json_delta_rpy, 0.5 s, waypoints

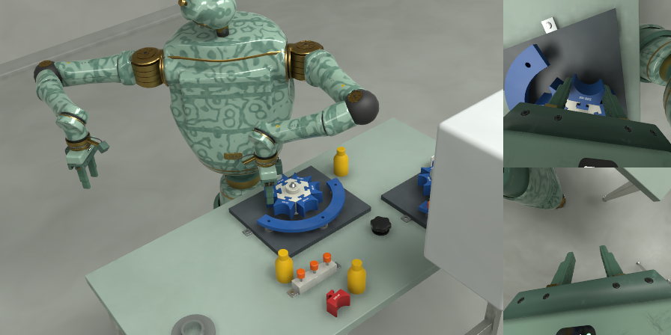R 334 -404 149, 0 0 -100, 99 -12 0, 47. L 300 119 50, 0 -1 -100, -98 -17 0, 54. Base. Camera 1765 278 1244, -80 -11 -59, -7 99 -8

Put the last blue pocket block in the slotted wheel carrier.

{"right": {"position": {"x": 0.0, "y": 0.2, "z": 0.1}}, "left": {"position": {"x": 0.3, "y": -1.0, "z": -5.7}, "rotation": {"roll": 0.0, "pitch": -0.1, "yaw": 0.0}, "grip": 0.40}, "base": {"forward": 0.1, "left": 0.0, "turn_left": 0.0}}
